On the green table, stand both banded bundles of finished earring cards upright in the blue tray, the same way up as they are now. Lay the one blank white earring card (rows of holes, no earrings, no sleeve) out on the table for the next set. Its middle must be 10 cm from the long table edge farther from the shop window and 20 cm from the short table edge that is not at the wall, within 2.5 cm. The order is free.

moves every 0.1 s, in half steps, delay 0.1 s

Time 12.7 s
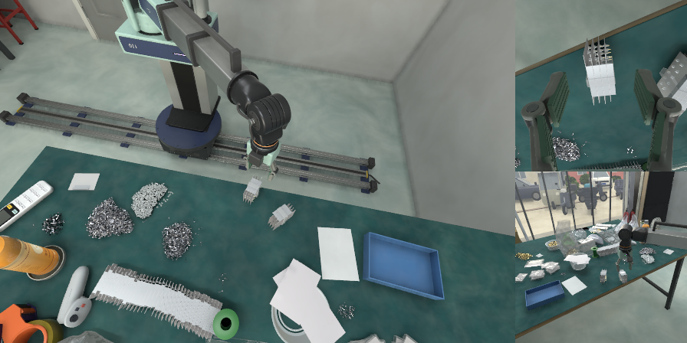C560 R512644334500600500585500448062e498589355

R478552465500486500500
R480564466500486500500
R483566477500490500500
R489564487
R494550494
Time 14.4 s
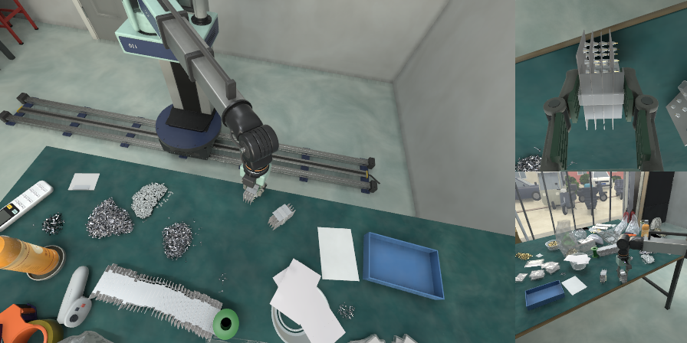C560 R508660328500600500590500455035e495604350

R500494500
R499480502
R501458503
R501438503
R502422501
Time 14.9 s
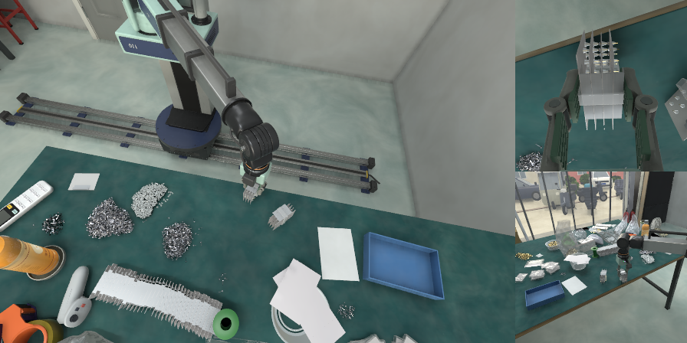C560 R508657328500600500590500455035e495599350

R500412500
R498412499
R498422499
R498440499
hold
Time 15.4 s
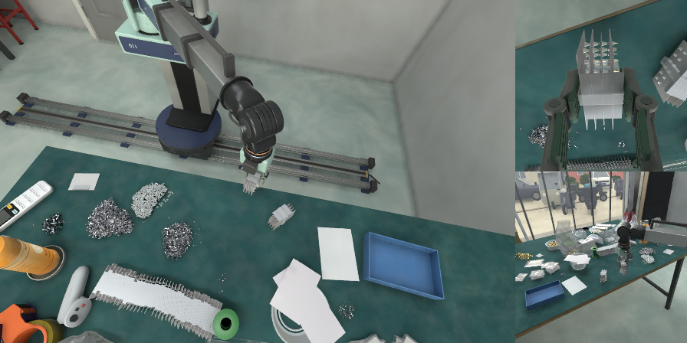C560 R508641328500600500590500455035e495587350

hold
hold
hold
hold
B500502500
B500510500
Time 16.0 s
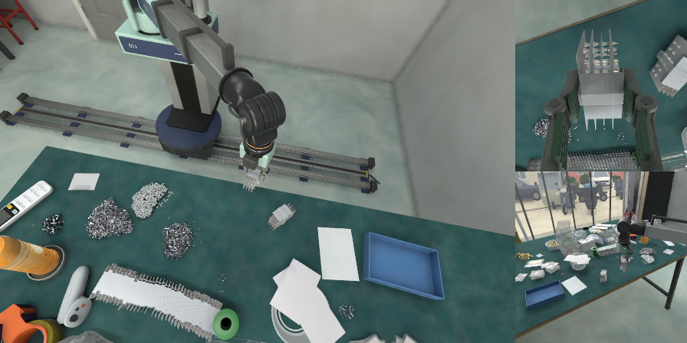C560 R508637328500600500590500455035e495583350

B500521500
B500532500
B500541500
B500549499
B499556499
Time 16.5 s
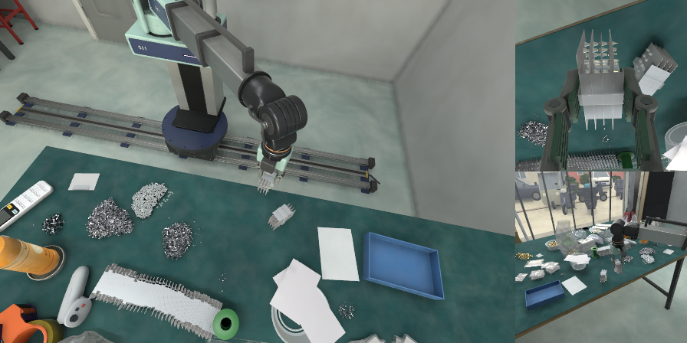C560 R521637326500600500590500455035e508583347

B499561499
B500565500
B500566500
B499565499
B499563499
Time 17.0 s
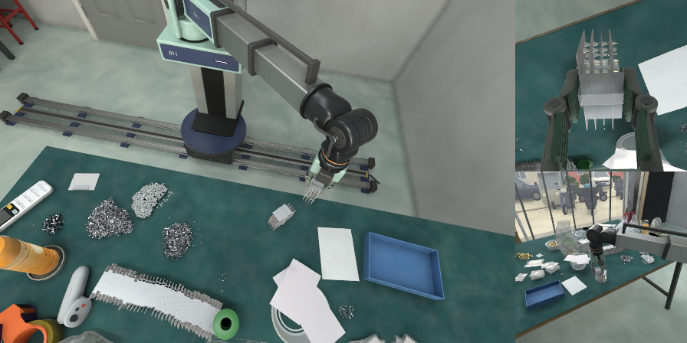C560 R558637319500600500589500455035e548583340

B500559500
B500553500
B500546500
B499537499
B499527499
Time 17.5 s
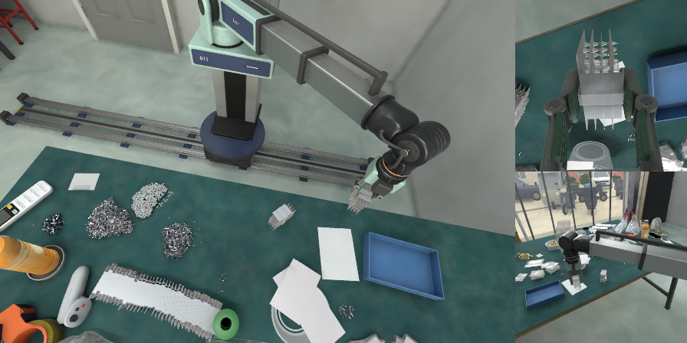C560 R587637313500600500589500455035e575583334

B500517500
hold
hold
hold
hold
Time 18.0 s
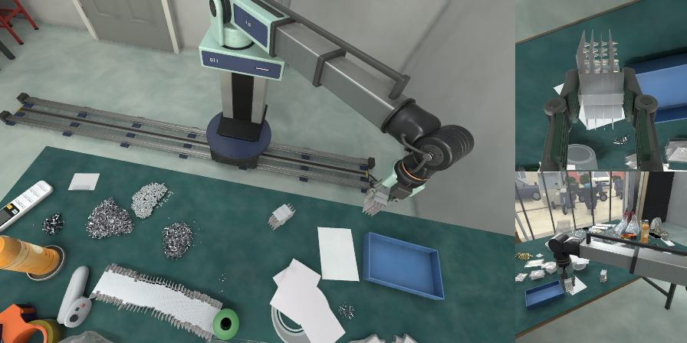C560 R592637312500600500589500455035e579583334

hold
hold
R515500481500498500500
R532498458500496500500
R552498433500492500500
R568498416500488500500
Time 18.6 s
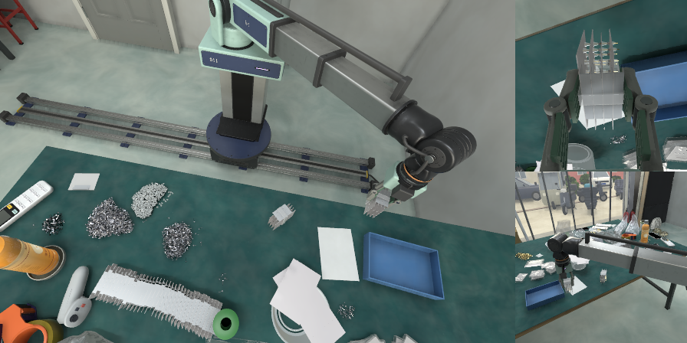C560 R595637308500600500590500456035e583583328

R577498405500486500500
R581502401500484500500
R582506399500484500500
R582514399498484499500
R578520402498484499500
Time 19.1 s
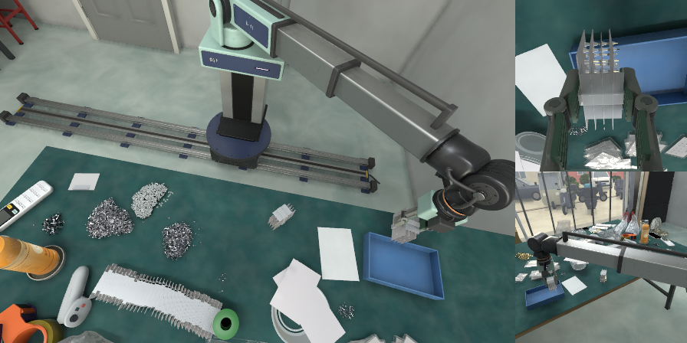C560 R611638289499600500594501465035e599583308

R573528408498486499500
R561530421500488500500
R549528440
R529518463
hold
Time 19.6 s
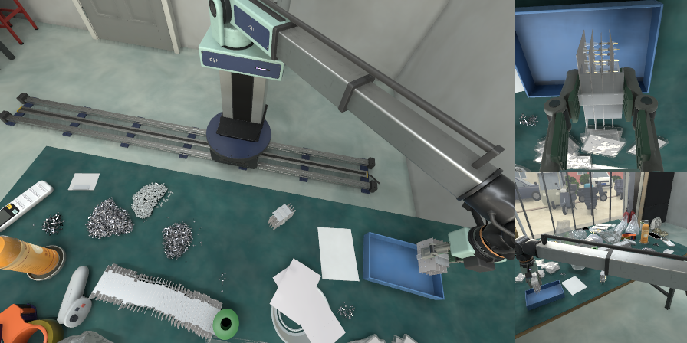C560 R624643273499600500596501473035e611588293

hold
R501500498
R501500498
hold
R500512500
R500532500
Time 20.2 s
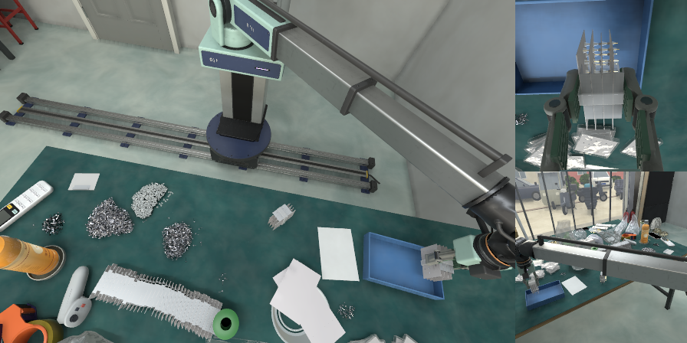C560 R625644272500600500596500474035e611588293

R502552501
R502564501
R502564501
R499558502
R499548502
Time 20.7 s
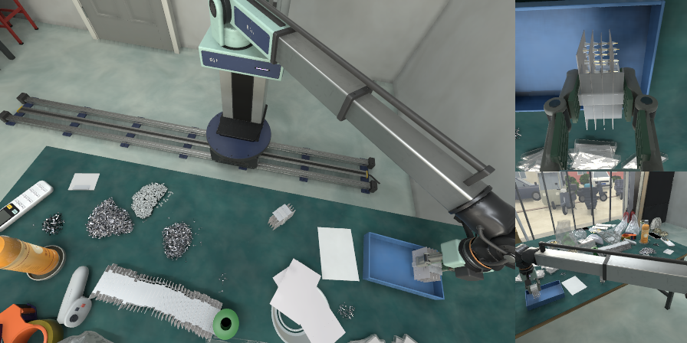C560 R625654272500600500596500474035e611597293

R499538502
R500524500
hold
hold
hold
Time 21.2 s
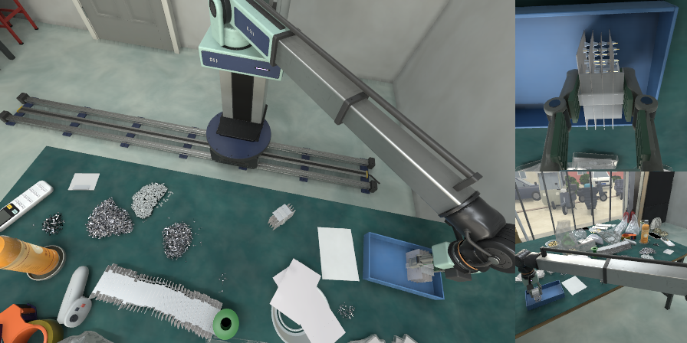C560 R625660272500600500596500474035e611603293

R498504499500498500527
hold
hold
R500504500500500500500
hold
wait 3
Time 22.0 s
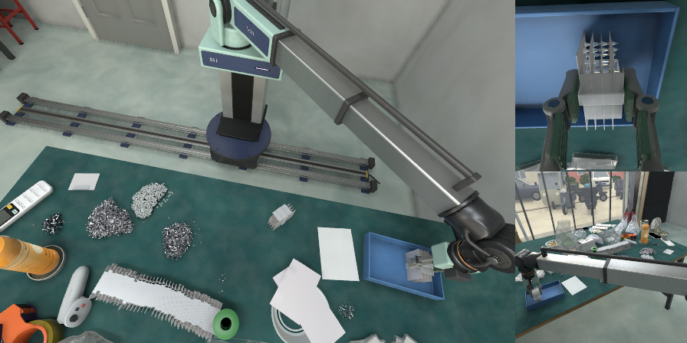C560 R625660272500600500597500474042e611603293

hold
hold
R500486500
R500462500
R494434503500502500500
R481410510500506500500
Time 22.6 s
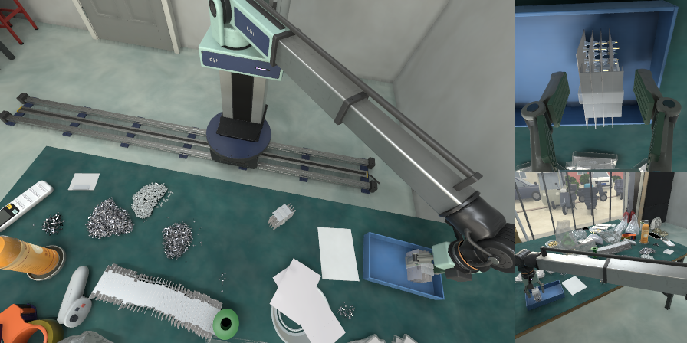C560 R625659272500600500597500474062e611602293

R456410522500512500500
R424430536500516500500
R397456547500520500500
R382478554500522500500
R375490555500524500500
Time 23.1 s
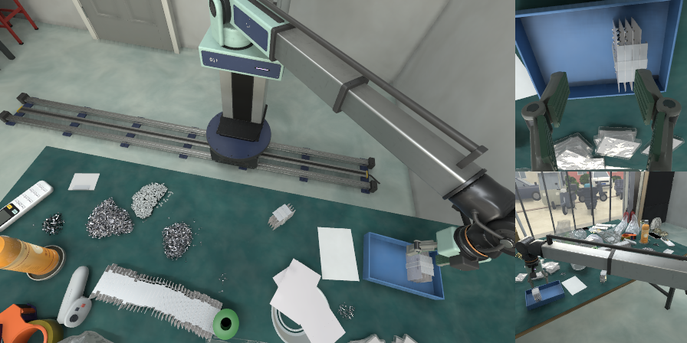C560 R612643278500600500594500465062e597588301

R374498557502526501500
R374502557502526501500
R373504558502524501500
R373502558500524500500
R371504557500524500500
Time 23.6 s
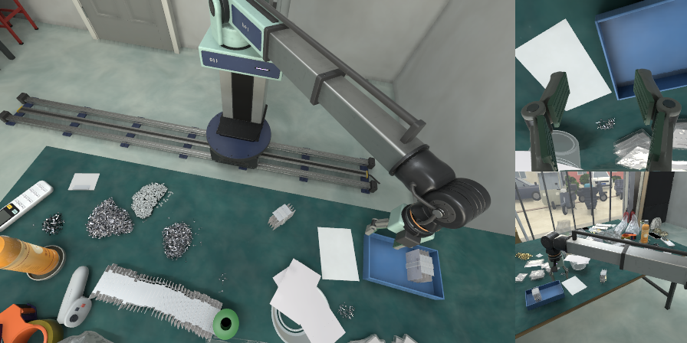C560 R589643288500600500587500451062e577588310

R372504556500524500500
R372506556500524500500
R373504558499524502500
R375502559501524503500
R375502559501524503500
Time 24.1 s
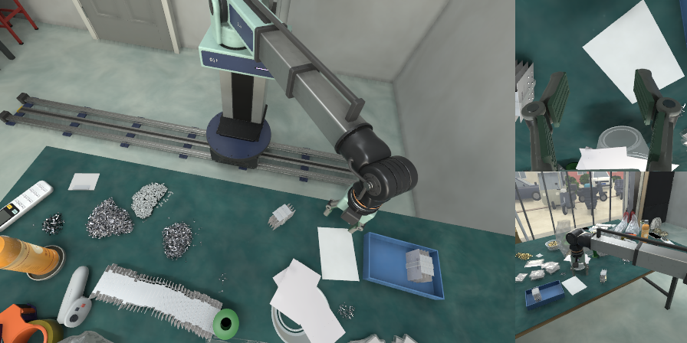C560 R560643300500600500576499435062e549589325

R380502558502524501500
R393504551500522500500
R411504543500518500500
R438502530500512500500
R464502517
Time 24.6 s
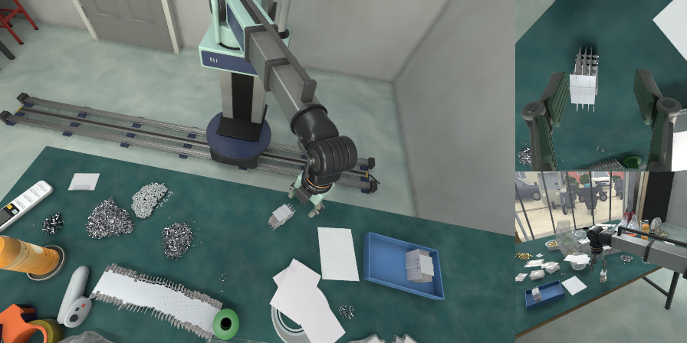C560 R538644311500600500566500425062e530589335

R485500508
hold
hold
hold
R490516490500504500500
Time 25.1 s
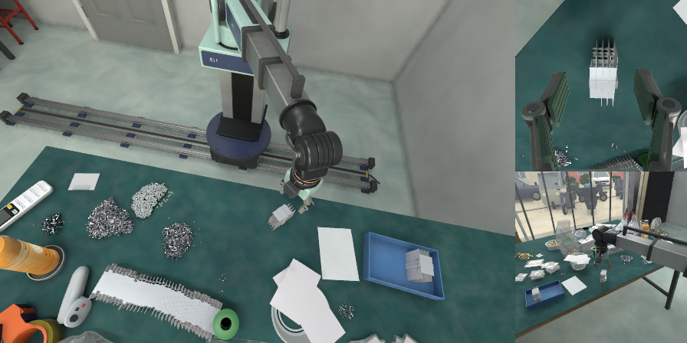C560 R535644312500600500564500423062e528589336

R477534479500508500500
R470556472500512500500
R471566473500512500500
R481566481
R491562488
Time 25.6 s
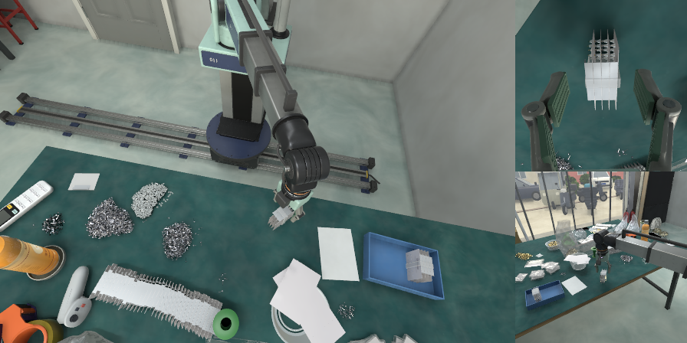C560 R531653308500600500560500420062e525595333

R496550495
R498538499
hold
R500510500
hold
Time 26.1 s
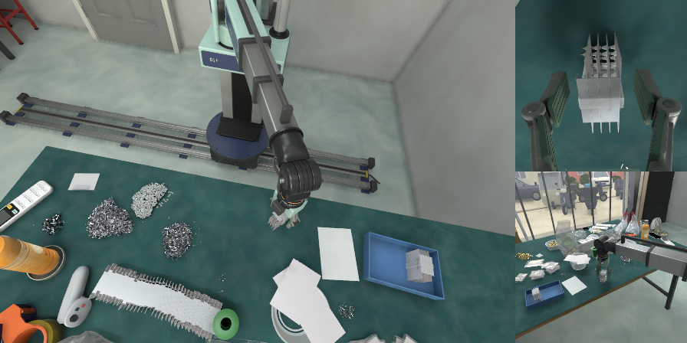C560 R530661307500600500559500419062e524604332

hold
hold
R500500500500500500460
hold
hold
hold
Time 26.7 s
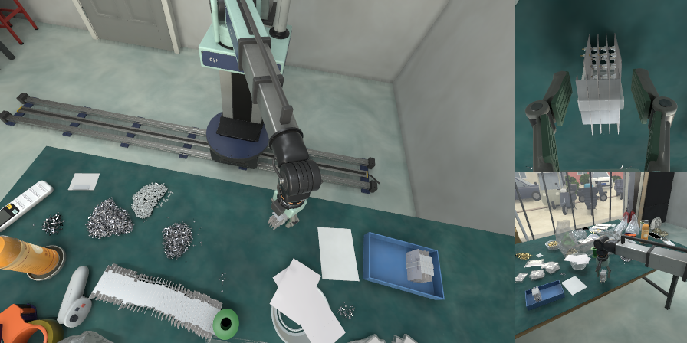C560 R530661307500600500559500419037e524604332

hold
hold
R500498500
R500486500
R500472500
R500450500
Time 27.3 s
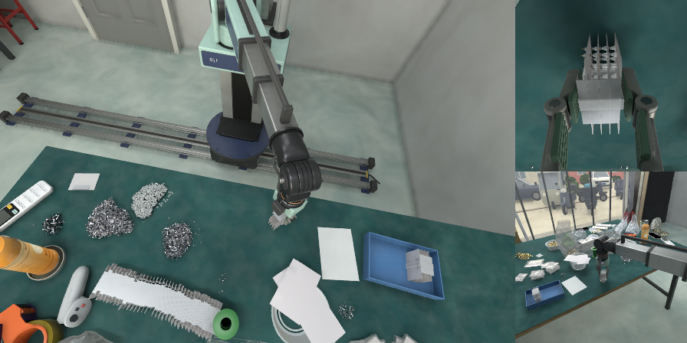C560 R530660307500600500559500419035e524603332

R500432500
R500418500
R500412500
R500416500
R500428500
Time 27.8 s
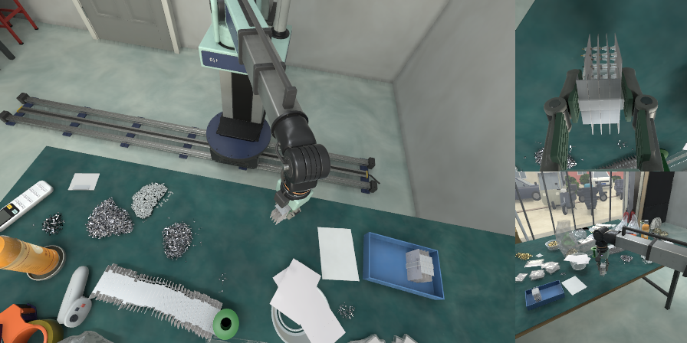C560 R530644307500600500559500419035e524589332

R499452502
hold
hold
hold
hold
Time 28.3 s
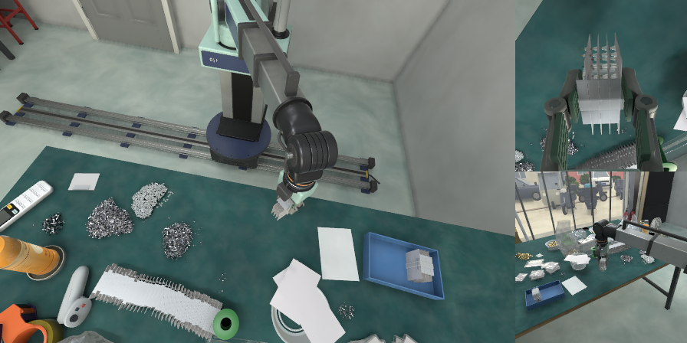C560 R530638307500600500559500419035e524584332

R526500489500496500500
R554498477500492500500
R588498464500482500500
R612498454500474500500
R626496448500466500500
R634496445500464500500
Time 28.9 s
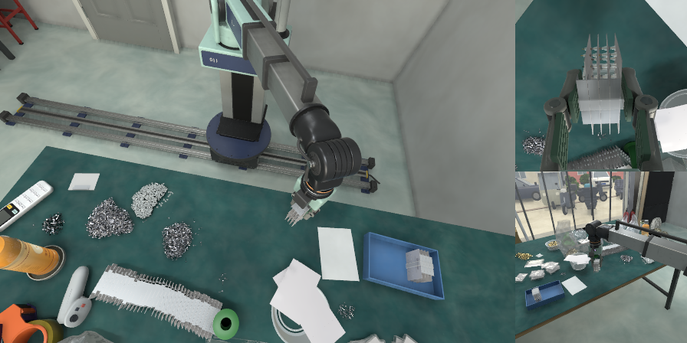C560 R544638301500600500567500426035e539584324

R634498445500462500500
R633500444500462500500
R633504443500462500500
R635506444499462497500
R637512445499462497500
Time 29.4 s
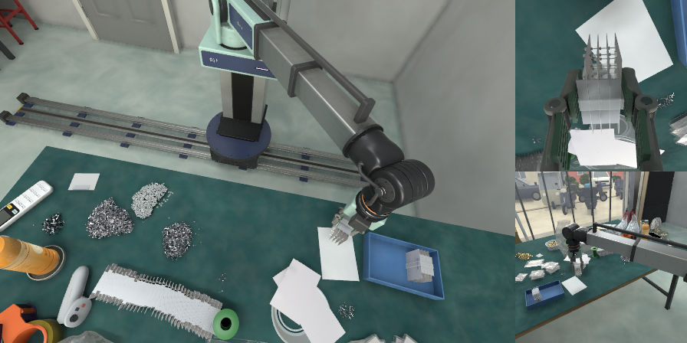C560 R571638290499600500584501446035e564583312

R636516446499462497500
R632522446500464500500
R626526448500466500500
R608526456500474500500
R587524465
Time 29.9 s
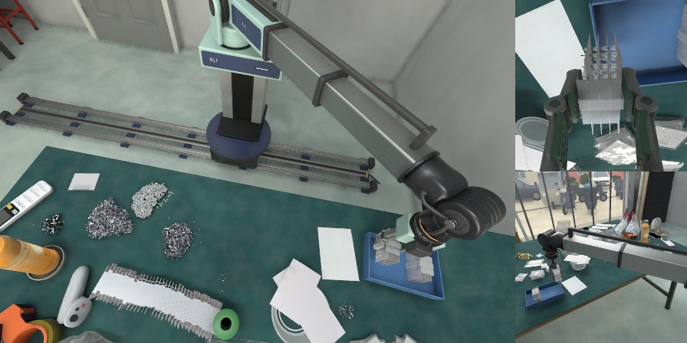C560 R598642280500600500595500469035e588587301

R554514479
R528508490
hold
hold
hold
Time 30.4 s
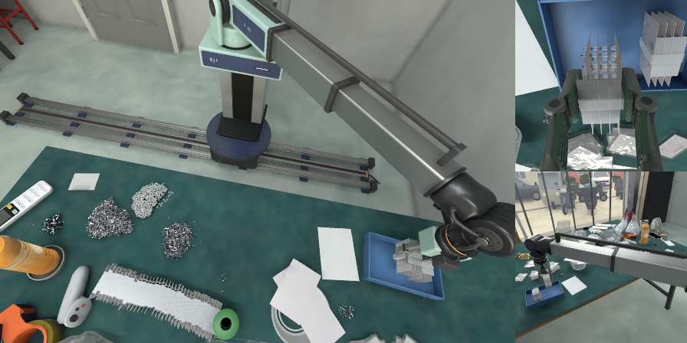C560 R607644276500600500596500473035e594589298

R500522500
R497544501500498500500
R499562502
R499566502
R499560502
